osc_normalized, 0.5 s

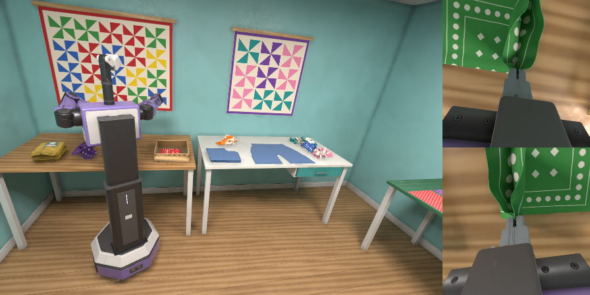R 450 -184 127, -21 4 -98, 36 93 -4, 3. L 319 -122 131, 29 -19 -94, -47 -88 3, 2. Base. Camera -1481 282 881, 71 -58 -39, -60 -79 9

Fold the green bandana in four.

[-0.049, -0.102, 0.004, -0.005, 0.006, -0.053, 0.87, -0.035, -0.073, 0.005, 0.007, 0.003, -0.052, 1.00, 0.007, 0.000, 0.040]
